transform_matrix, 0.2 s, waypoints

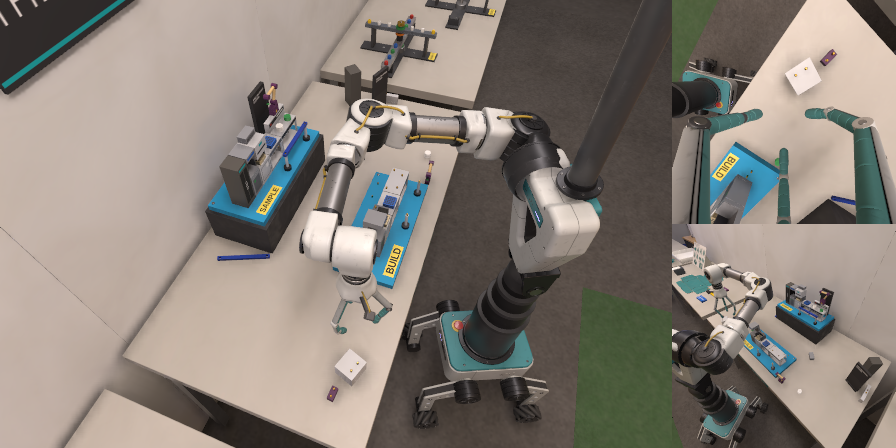R 484 145 134, -1 -1 -100, 96 -27 -1, 74, tips 0 -44 199, 38 21 199, -38 22 199. Base. Camera 523 585 1084, 0 -60 -80, -100 5 -3
matrix: 0.268 0.963 -0.008 0.484 0.963 -0.268 -0.008 0.145 -0.010 -0.006 -1.000 0.134; gripper: 0.074; thumb: 0.000 -0.044 0.199; index: 0.038 0.021 0.199; middle: -0.038 0.022 0.199
base: 0.000 0.000 0.000

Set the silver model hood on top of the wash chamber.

matrix: 0.233 0.972 0.000 0.510 0.972 -0.233 0.004 0.231 0.003 -0.001 -1.000 0.085; thumb: 0.000 -0.043 0.199; middle: -0.038 0.021 0.199
